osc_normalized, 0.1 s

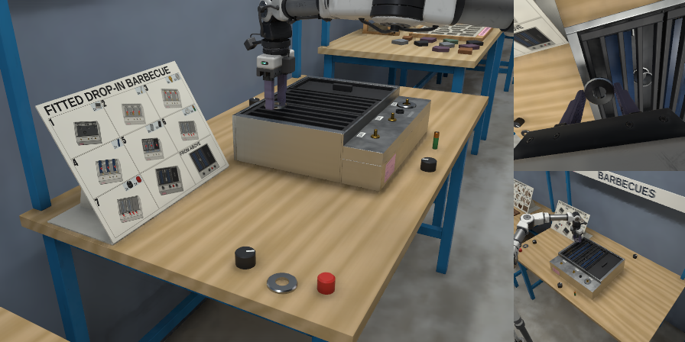R 870 28 172, 0 1 -100, -1 -100 -1, 52. Base. Camera 311 1115 543, 45 -79 -42, -87 -49 -2

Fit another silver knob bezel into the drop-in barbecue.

[-0.141, -0.030, 0.020, 0.000, 0.000, 0.000, 0.23, 0.000, 0.000, 0.000]
